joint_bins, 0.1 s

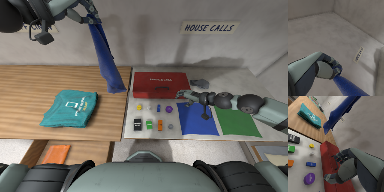R joints 154 78 16 131 23 -2 -90, 427 -218 1032, 18 19 -96, 66 70 26, 52, tips 12 7 104, 18 72 105, 3 72 105, -11 73 102. L joints 171 55 34 109 5 -17 -52, 510 159 1395, 51 -49 -70, -49 50 -71, 0, tips 11 -40 102, 19 -47 106, 3 -50 106, -11 -41 102. Torso joints 795. Base. Head 0 55. Camera 126 0 1517, 57 0 -82, 0 -100 0

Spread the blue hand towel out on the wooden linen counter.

128 128 128 128 128 128 128 166 128 128 128 128 128 128 128 128 128 128 128 128 128 128 128 128 128 128 128 0 128 128 128 128 128 128 128 128 128 128 128 128 128 105 131 128 128 128
